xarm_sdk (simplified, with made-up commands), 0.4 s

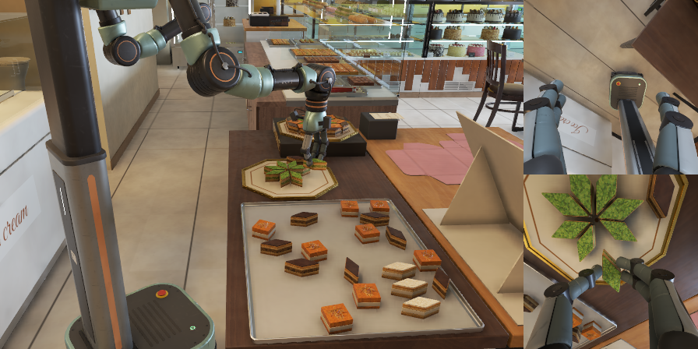R 426 -392 73, 0 0 -100, 96 27 0, 20, tips 0 -19 145, 12 15 146, -12 20 147. L 437 219 202, 0 0 -100, 0 -100 0, 126, tips 0 75 145, 12 -74 147, -12 -74 147. Base. Camera -428 -1211 546, 58 71 -41, 78 -63 1
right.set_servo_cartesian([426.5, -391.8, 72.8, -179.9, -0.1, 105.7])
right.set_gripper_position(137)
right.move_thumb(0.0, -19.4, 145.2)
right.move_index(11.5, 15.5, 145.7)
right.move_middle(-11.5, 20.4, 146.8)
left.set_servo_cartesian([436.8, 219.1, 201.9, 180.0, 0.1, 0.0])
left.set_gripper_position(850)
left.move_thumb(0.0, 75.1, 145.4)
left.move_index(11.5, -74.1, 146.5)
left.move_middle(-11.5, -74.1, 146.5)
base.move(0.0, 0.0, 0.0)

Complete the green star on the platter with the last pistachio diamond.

right.set_servo_cartesian([426.3, -392.6, 66.5, -180.3, -0.2, 105.7])
right.set_gripper_position(126)
right.move_thumb(0.0, -18.0, 145.4)
right.move_index(11.5, 17.3, 145.9)
right.move_middle(-11.5, 16.9, 146.0)
left.set_servo_cartesian([436.4, 218.6, 202.2, 180.0, 0.1, 0.0])
